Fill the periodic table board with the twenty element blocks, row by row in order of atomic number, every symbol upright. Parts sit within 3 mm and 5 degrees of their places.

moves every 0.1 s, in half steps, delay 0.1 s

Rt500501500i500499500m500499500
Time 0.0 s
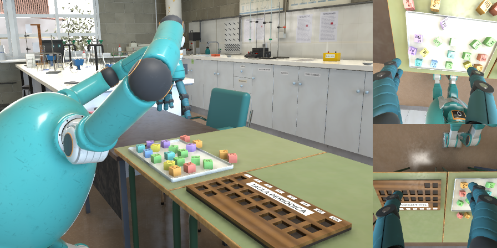C513 R491550510499600500447500585126t500425646i512574647m488574647e482520441 L474564627501600500553500415126t500575645i512426647m488426647e412538654

Rt500509500i500491500m500491500 L497500500
Rt500512500i500488500m500488500 L493500504500498500500e487492504
Rt500511500i500489500m500489500 L480502512500496500500e470484510
Rt500508499i500490499m500490499 L462502519500492500500e449478518
Rt500507500i500489500m500489500 L435502529500486500500e420472525
Rt500506500i500489500m500489500 L412502540500480500500e390466527
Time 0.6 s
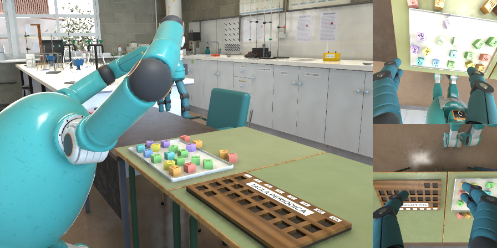C513 R491551509499600500447500585104t500438646i512560647m488560647e482520441 L469564630500600501556500417126t500575645i512426647m488426647e406536656

Rt500506500i500488500m500488500 L393506547500476500500e377478526
Rt500507500i500489500m500489500 L385506547500476500500e373496522
Rt500508500i500489500m500489500 L379504544500474500500
Rt500508500i500488500m500488500 L375504540499474501500
Rt500509500i500488500m500488500 L373504536500474503500
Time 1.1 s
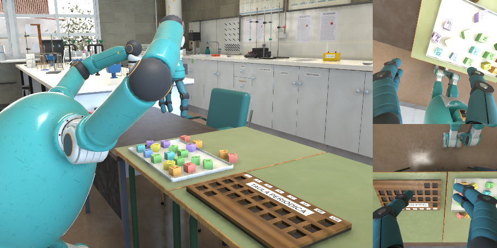C513 R491550510499600500447500585077t500448646i512543647m488543647e482520441 L441565641501600501572500431126t500575645i512426647m488426647e373532662

Rt500509500i500495500m500495500 L372506532500474503500
Rt500509500i500495500m500495500 L373504528500474503500
Rt500510500 L372502523501474501500
Rt500502499i500496499m500496499 L372502518500474500500
Rt500512498i500488498m500488498 L370504514499474501500e380526431
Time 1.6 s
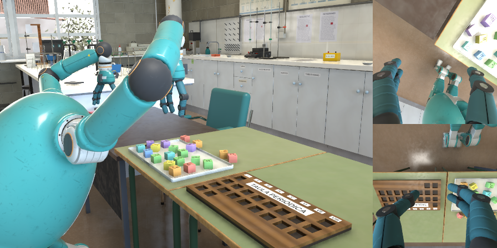C513 R491550510499600500447500585054t500462646i512532647m488532647e482520441 L406567649501600501587500451126t500575645i512426647m488426647e338539657

Rt500502500i500499500m500499500 L374504509499476501500e387512413
Rt500513498i500493499m500493499 L381502505500476503500e396500400
Rt500500501i500505501m500505501 L401500502501480501500e424504412
L424500498501486501500e447512434
L452500498500490503500e471508461
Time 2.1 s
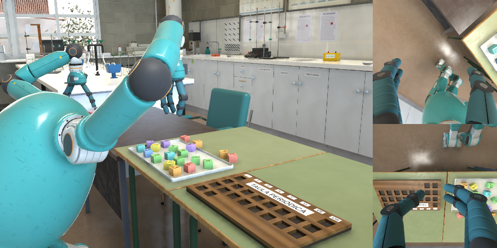C513 R491551509499600500447500585038t500471645i512527646m488527646e482520441 L372567651501600501596499472126t500575645i512426647m488426647e307544631

L477500500e487500482
L493500502499498501500
hold
hold
hold
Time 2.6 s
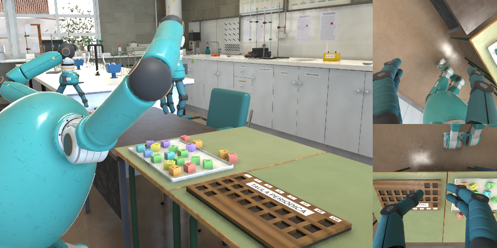C513 R491550510499600500447500585044t500469646i512530647m488530647e482520441 L367568651500600500597500476126t500575645i512426647m488426647e305544628

hold
B501501500
B510505500
B524511501
B537517501
B542520501
B540519501
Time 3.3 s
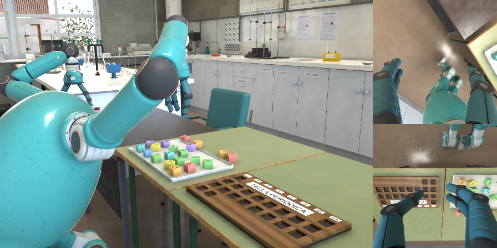C513 R496550518499600500447500585044t500469646i512530647m488530647e487520449 L372567659500600501597500476126t500575645i512426647m488426647e311544636

B530514501
B515506500
hold
hold
L497498497
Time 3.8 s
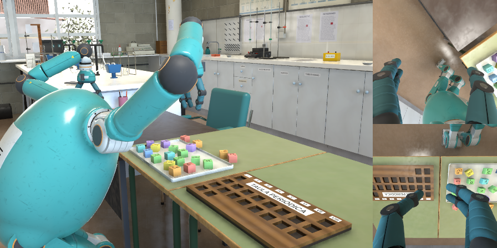C513 R505551531499600499447500585044t500469646i512530647m488530647e495519462 L380568672500600500597500476126t500575645i512426647m488426647e318544649

hold
hold
hold
hold
hold
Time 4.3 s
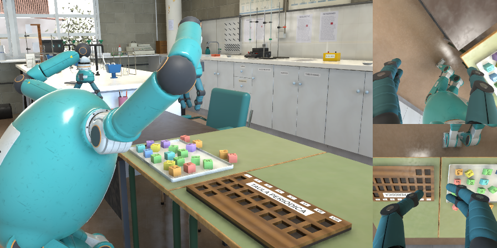C513 R504550530499600500447500585044t500469646i512530647m488530647e495520461 L379567671500600500597500476126t500575645i512426647m488426647e318544648

hold
R501500499
R504500496
R508502494503500500500
R514504491506500500500
R521508487507502501500e500516483
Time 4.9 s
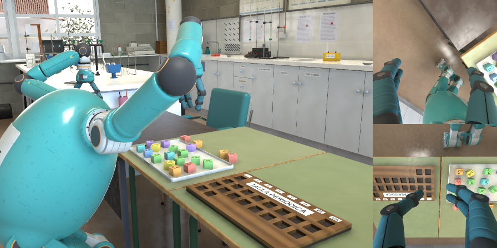C513 R505551529499600501447499585044t500469646i512530647m488530647e495521461 L379567671500600500597500476126t500575645i512426647m488426647e318544648

R527510484507502501500e498520479
R528512483510500501500e504528479
R531516483510498501500e508536477
R535522484511498503500e511540480
R538528487510496504500e514544483
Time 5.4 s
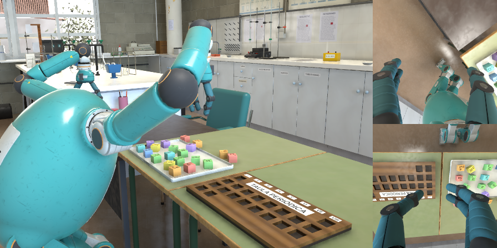C513 R512554525498600509447492584044t500469646i512530647m488530647e496528455 L379567671500600500597500476126t500575645i512426647m488426647e318544648

R538532489510494504500e518548487
R537538497513490504500e522554491
R537542505513488504500e527558495
R534546514510484504500e533556507
R530548526510480504500e537556516
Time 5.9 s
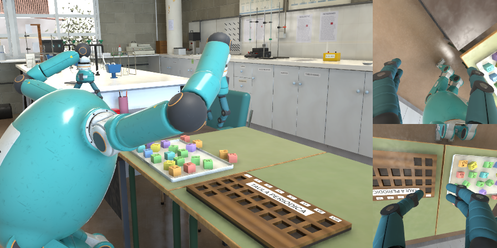C513 R522563524492598519442480579044t500469646i512530647m488530647e502542452 L379567671500600500597500476126t500575645i512426647m488426647e318544648

R525552538509476503500e540558525
R521552548507474501500
R514548558504470501500e542542543
R508546566503468500500e542538552
R503542572503466497500e543532562
